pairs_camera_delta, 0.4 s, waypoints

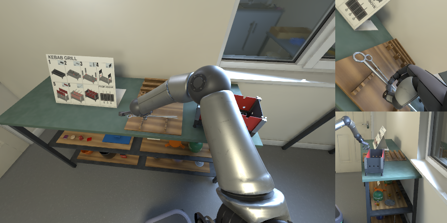R -111 27 702, 0 67 75, 12 -74 66, 0, tips 14 31 90, 16 44 92, 5 38 53, -8 35 48. Base. Head -18 48. Camera 621, 0 -67 -74

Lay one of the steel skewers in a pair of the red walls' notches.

position x=+41 y=-78 z=-90 rotation rx=-0.5 ry=-6.7 rz=-7.5 thumb thumb_x=+1 thumb_y=+5 thumb_z=-2 index index_x=+1 index_y=-5 index_z=-3 middle middle_x=+0 middle_y=+0 middle_z=+0 ring ring_x=+0 ring_y=+1 ring_z=-1 | base forward=+0 left=+0 turn_left=+0.0
